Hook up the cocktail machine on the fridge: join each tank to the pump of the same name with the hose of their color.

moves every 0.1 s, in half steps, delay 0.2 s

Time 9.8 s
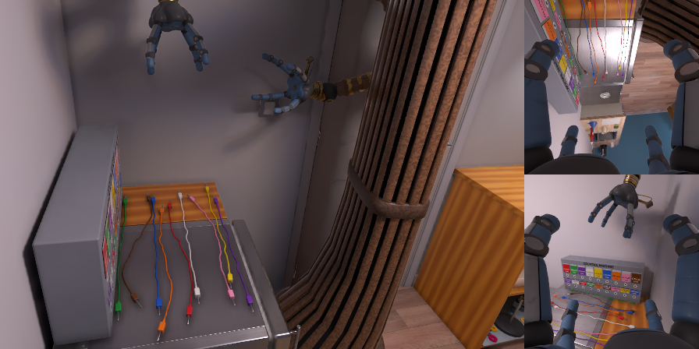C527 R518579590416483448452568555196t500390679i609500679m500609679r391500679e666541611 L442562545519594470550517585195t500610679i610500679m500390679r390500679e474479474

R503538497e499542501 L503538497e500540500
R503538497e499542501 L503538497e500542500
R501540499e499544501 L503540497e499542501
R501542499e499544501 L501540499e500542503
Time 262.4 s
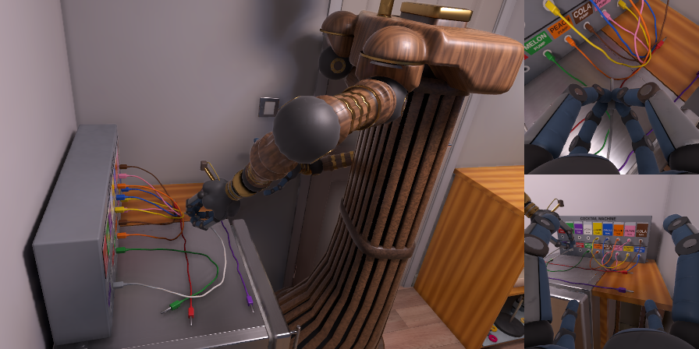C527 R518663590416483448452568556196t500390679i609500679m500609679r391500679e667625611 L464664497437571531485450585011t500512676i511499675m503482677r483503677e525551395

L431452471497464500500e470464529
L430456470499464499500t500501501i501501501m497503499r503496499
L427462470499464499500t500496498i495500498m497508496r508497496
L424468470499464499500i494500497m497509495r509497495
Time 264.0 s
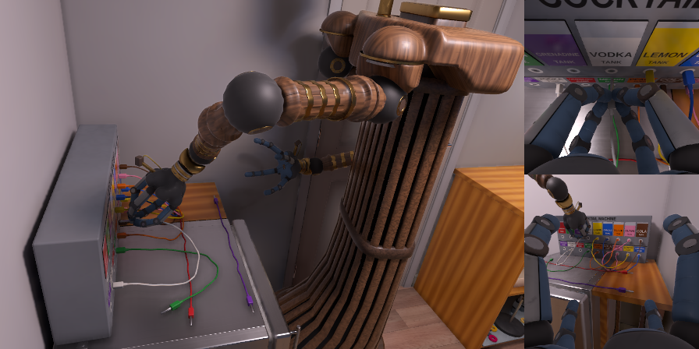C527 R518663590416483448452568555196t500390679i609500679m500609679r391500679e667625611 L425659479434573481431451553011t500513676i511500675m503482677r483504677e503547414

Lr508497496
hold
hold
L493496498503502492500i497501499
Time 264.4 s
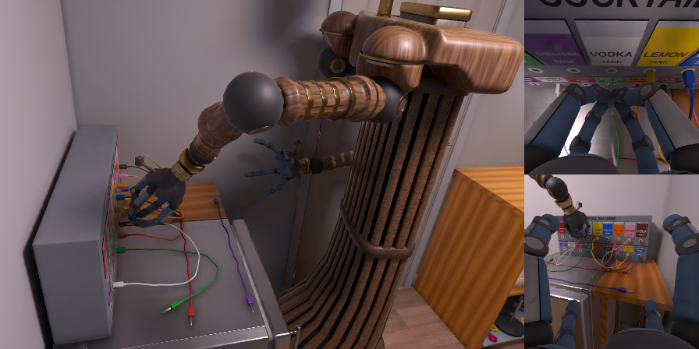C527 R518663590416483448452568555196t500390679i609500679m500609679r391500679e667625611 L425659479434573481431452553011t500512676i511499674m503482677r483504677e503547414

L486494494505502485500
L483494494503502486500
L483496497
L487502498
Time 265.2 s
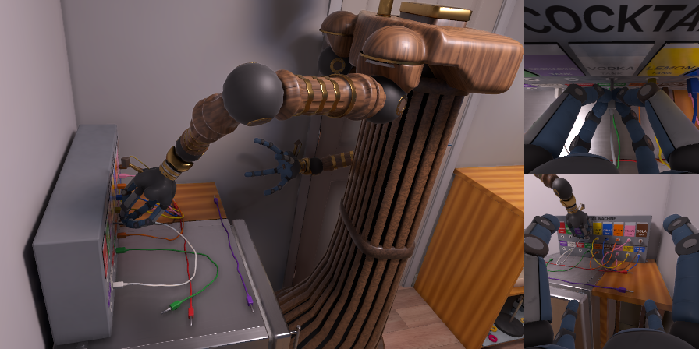C527 R518663590416483448452568555196t500390679i609500679m500609679r391500679e667625611 L420660477439578483428455553011t500512676i511499675m503482677r483504677e503544415

L494500500497500511500i501501500m497504498r504496498
Li500501500
L499498501t500499499i499500499m497506497r506496497
L499498501499500501500t500498499i497500498m497508496r508497496
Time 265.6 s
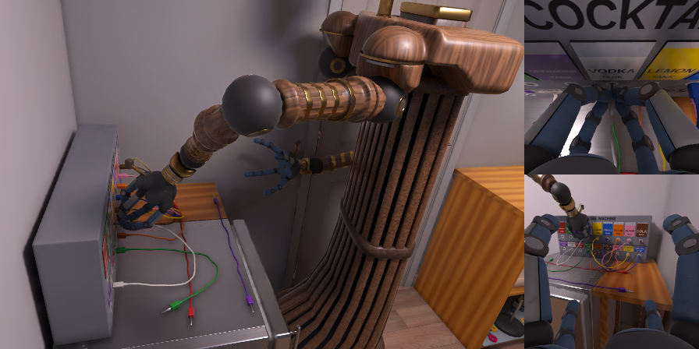C527 R518663590416483448452568555196t500390679i609500679m500609679r391500679e667625611 L418661477433572481432450554013t500514676i512500675m503481677r483503677e503549414

hold
hold
L501498501i498501499
hold
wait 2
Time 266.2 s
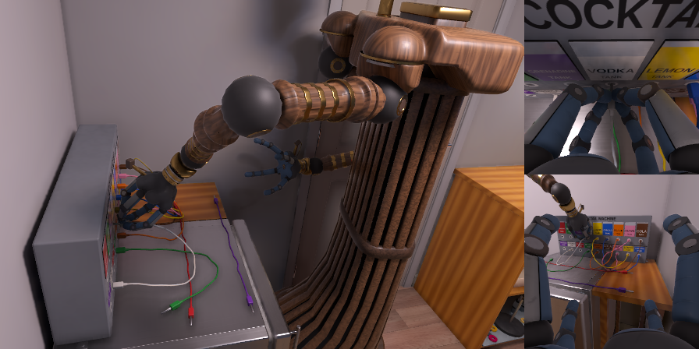C527 R518663590416483448452568555196t500390679i609500679m500609679r391500679e667625611 L418661477433571481432450554011t500512675i511499674m503482677r483503677e503549415

hold
Lt500503502i504501503m497501500r501496500
Lt500504502
L497496500t500502501i502501501m497503498r503497499
L496496498t500497498i496500497m498509495r508497495
Lt500496498i494500497r509498495
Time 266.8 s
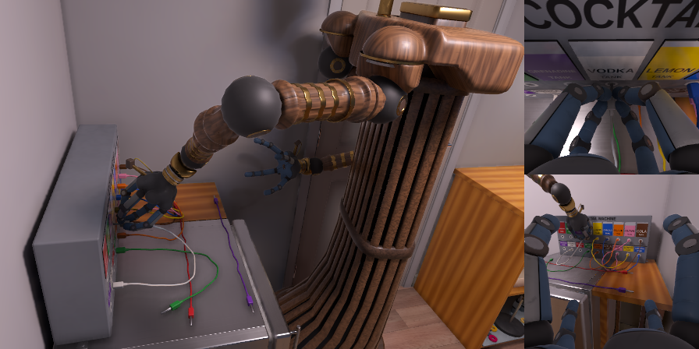C527 R518663590416483448452568555196t500390679i609500679m500609679r391500679e667625611 L418661477432571481432450554016t500515677i514500676m502480678r482502678e503549415

Li496500498
hold
Lt500503502i505501502m497501500r501497500
hold
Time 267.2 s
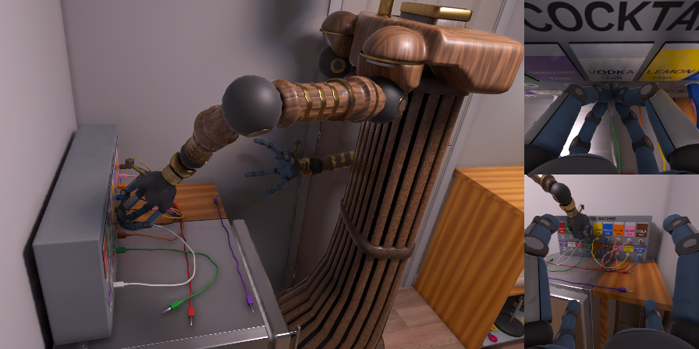C527 R518663590416483448452568555196t500390679i609500679m500609679r391500679e667625611 L418661477433571481432450554012t500513676i511499674m503481677r483503677e503549415

hold
L499500499t500498499i497500499m498507497r507498497
L497504500t500492495i487500493m498517491r516498491
L494502500t500485490i478500486m499526484r525498484
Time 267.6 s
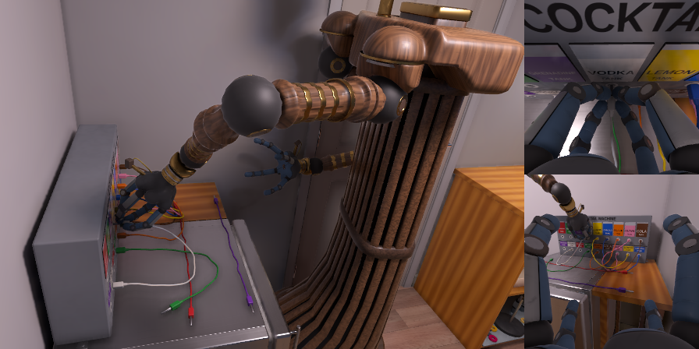C527 R518663590416483448452568555196t500390679i609500679m500609679r391500679e667625611 L418660477433571481432450554017t500515677i515500676m501479678r481502678e503549415

L492500497t500486491i480500486m498527483r526498483
L489500497t500489493r525496484
L490502498
hold
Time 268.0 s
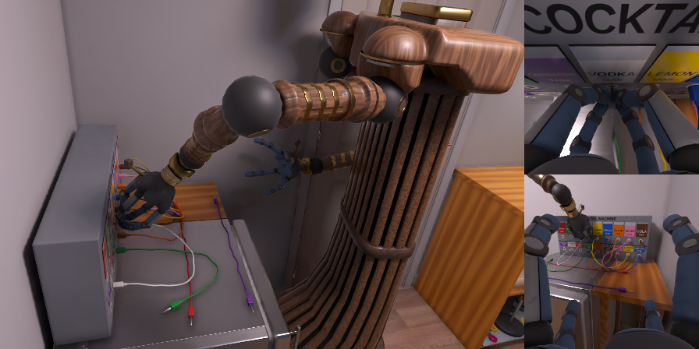C527 R518663590416483448452568555196t500390679i609500679m500609679r391500679e667625611 L417661476432571481432450554006t500509674i510498673m503484676r484505676e503549415

L496500498
hold
hold
L497502500t500495497i490501494m499513493r513497493
L500502500t500500499i499500500m500501500r501500500
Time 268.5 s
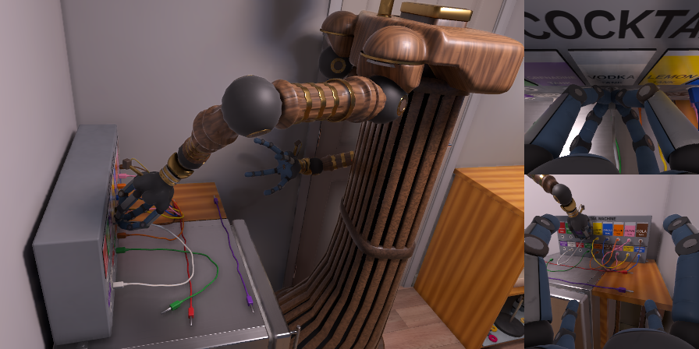C527 R518663590416483448452568555196t500390679i609500679m500609679r391500679e667625611 L416661476432571481432450554006t500509674i510498673m502484676r484505676e502549415

L500500500t500501500i501500500m500499500r499500500
L497498500t500501500i502500500m500499500r498500500
Lt500502500i502500500m500499499r498500500
L504498502t500499500i499500500m500501499r501500500
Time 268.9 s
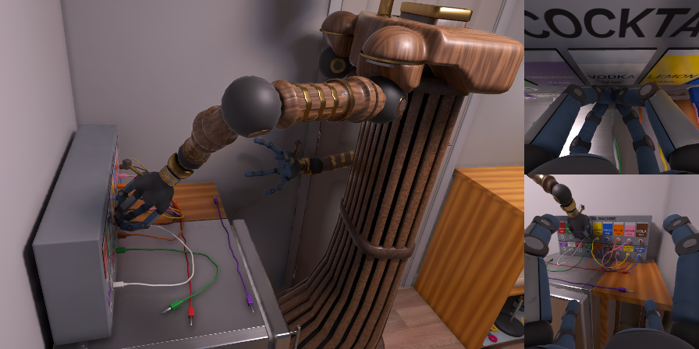C527 R518663590416483448452568555196t500390679i609500679m500609679r391500679e667625611 L416661476432571481432450554009t500511674i511498674m503482677r483506677e502549415

L524504508498500507500t500506501i505501501m499496500r496499500
L541512514497500511500t500506505i507502505m497498502r495494502
L549514517497498511500t500507504i504502504m497501502
L548510515497498511500t500505502i501501503m498507501r496496502
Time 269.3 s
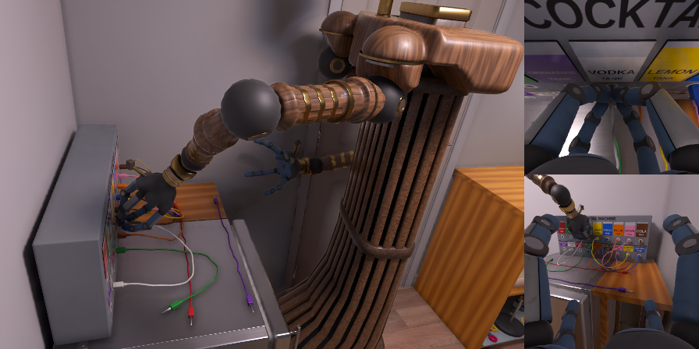C527 R518663590416483448452568555196t500390679i609500679m500609679r391500679e667625611 L418661476431570481433449555013t500513675i512498674m503480677r481506677e503551414

L531506512i501500501m500504500
L514502506t500501500i501500500m500505500
L504500502t500497500i497500499m500501499r503500499
L499500501t500498500i497500500m500502500r502500500
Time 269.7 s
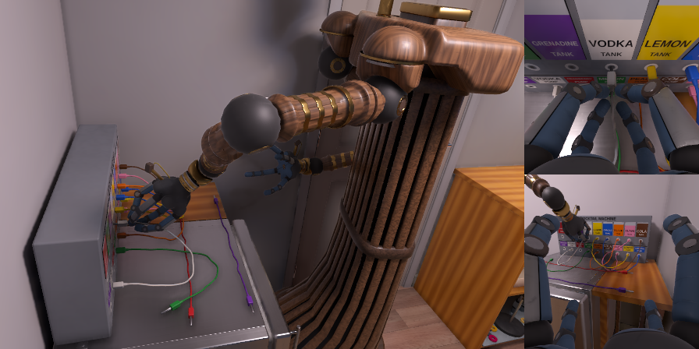C527 R518663590416483448452568555196t500390679i609500679m500609679r391500679e667625611 L426663479426564479437446555019t500521679i518500679m500483679r476500679e503557414

L490498498t500495500i496500500r507500500
L486498497t500496500r504500500
L483498497t500496500m500501500r505500500
L480496497r505500500
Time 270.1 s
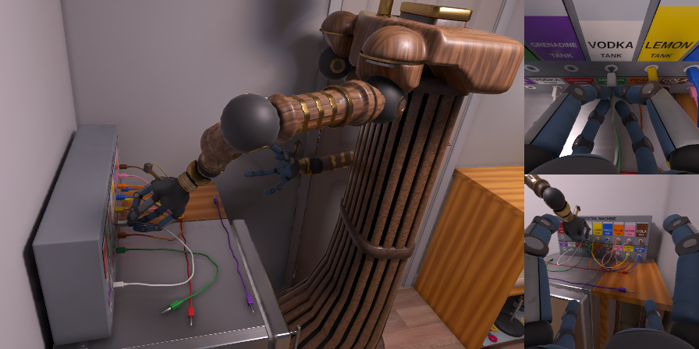C527 R518663590416483448452568555196t500390679i609500679m500609679r391500679e667625611 L425664479426564479437446555013t500517679i514499678m500485679r480500679e503557414

L476496492
L471498489t500501500i500505500m501505498r502500498
L466500488t500501501
L465500486r500500499
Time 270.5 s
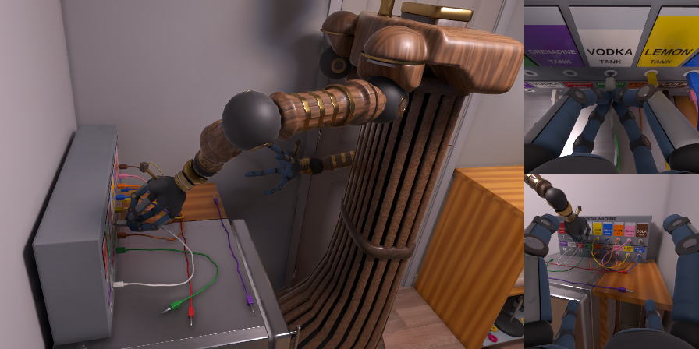C527 R518663590416483448452568555196t500390679i609500679m500609679r391500679e667625611 L423663479427565479436446555007t500511677i510493676m499484680r485500679e502556414

L475500491
hold
hold
hold
